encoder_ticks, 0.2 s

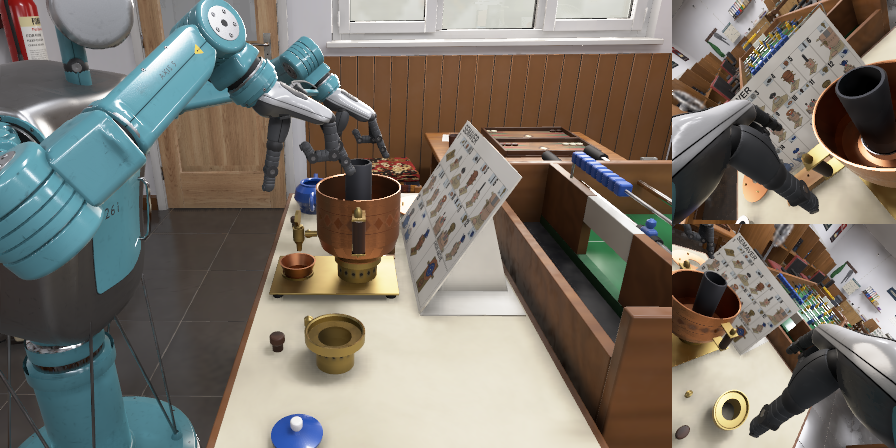R joints 113 53 -64 117 78 -86 45, 539 -185 306, 8 4 -100, 94 34 8, 72, tips 15 -12 123, 16 106 124, 6 44 75. L joints 108 45 -75 109 61 -86 62, 605 187 232, 5 -2 -100, -100 0 -5, 71, tips 15 12 123, 16 -104 124, 6 -44 74. Torso joints 154. Base. Camera 607 -871 529, -4 92 -40, 100 4 -1
3329,2647,1318,3384,2941,1073,2554,72,15,-12,123,16,106,124,6,44,75,3275,2564,1199,3289,2747,1071,2750,71,15,12,123,16,-104,124,6,-44,74,154,0,0,2048

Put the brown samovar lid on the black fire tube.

3330,2645,1318,3384,2940,1071,2556,71,15,-11,124,16,106,124,6,44,75,3275,2566,1199,3290,2747,1073,2749,71,15,12,123,16,-106,124,6,-44,74,154,-2,25,2035
